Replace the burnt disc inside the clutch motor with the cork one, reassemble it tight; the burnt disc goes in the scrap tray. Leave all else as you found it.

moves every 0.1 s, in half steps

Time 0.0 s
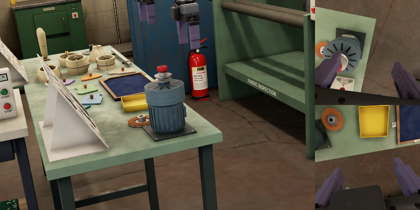C518 R484577743500600500470500596094e534535817 L517585658500600500530500404094e584538719

hold
B502502502
B508508505
B516517511
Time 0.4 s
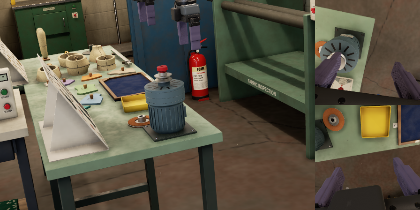C518 R483577739500600500469500595094e533535815 L517585655500600500531500405094e583538717

B524526516
B530533520
B535538524
B539543527
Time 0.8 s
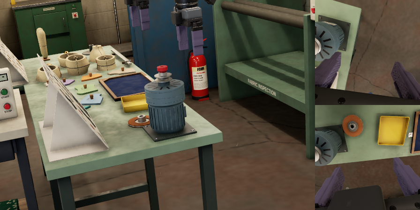C518 R478577714500600500463500593094e523535796 L517585632500600500537500407094e579538701

B541546529
B543547530
B543547530
B541546529
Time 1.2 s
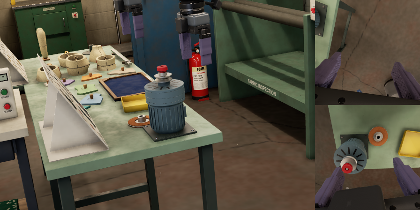C518 R472577679500600500455500589094e510535765 L519585601500600500545500411094e575538676

B538543527
B534537524
B529531520
B522524516
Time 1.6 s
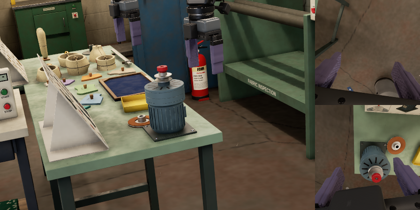C518 R471577652500600500448500586094e502535739 L523585578500600500552500414094e573538655

B515517511
B507508505
hold
hold
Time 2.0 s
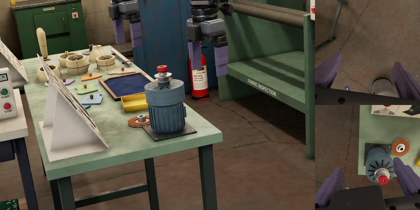C518 R471577647500600500447500585094e500535732 L525585574500600500553500415094e573538649

hold
hold
hold
hold
R500506500 L500506500
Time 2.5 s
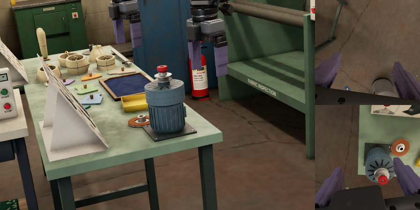C518 R471577647500600500447500585094e500535732 L525585573500600500553500415094e573538650

R500520500e500518500 L500520500e500518500
R500532500e500536500 L500532500e500536500
R500534502e500540500 L500534500e500540500
R500524500e500528500 L500524500e500528500
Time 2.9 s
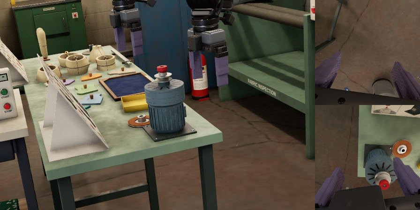C518 R471584648500600500447500585094e500541732 L525592573500600500553500415094e573544649

hold
hold
hold
L500502500
